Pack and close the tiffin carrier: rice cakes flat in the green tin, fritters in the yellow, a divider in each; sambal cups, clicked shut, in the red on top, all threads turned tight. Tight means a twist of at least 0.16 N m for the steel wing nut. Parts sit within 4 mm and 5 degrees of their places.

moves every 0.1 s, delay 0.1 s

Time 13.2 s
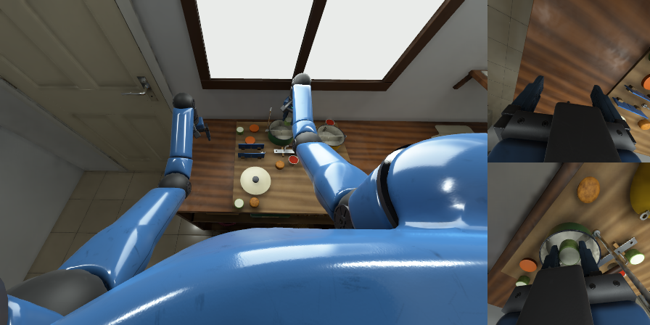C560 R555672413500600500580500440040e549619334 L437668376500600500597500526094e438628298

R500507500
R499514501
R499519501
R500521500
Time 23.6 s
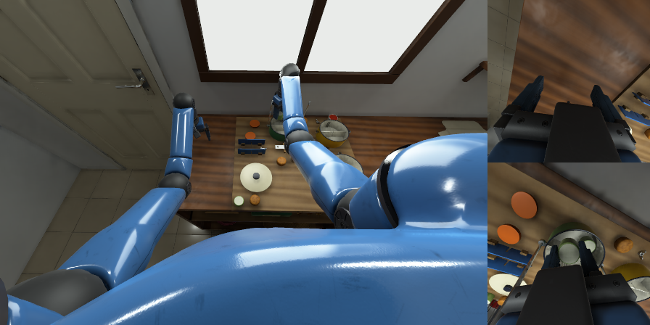C560 R540662414500600500581500558039e542618335 L437668376500600500597500526094e438628298

hold
R500508500
R501515500
R501520500
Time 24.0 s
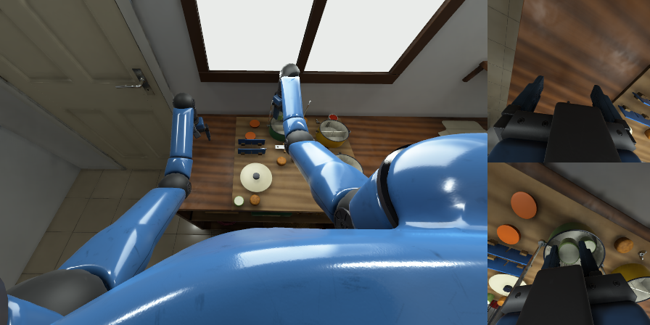C560 R540665413500600500581500558039e542618334 L437668376500600500597500526094e438628298

R500522500
R500522500
R500520500
R499516499
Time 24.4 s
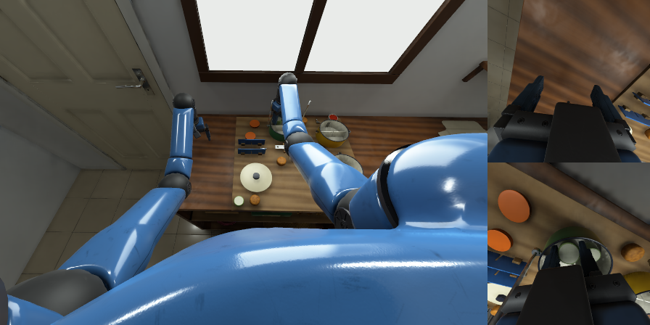C560 R540674414500600500581500558039e542619334 L437668376500600500597500526094e438628298

R499511498500500500504
R499505499
hold
hold
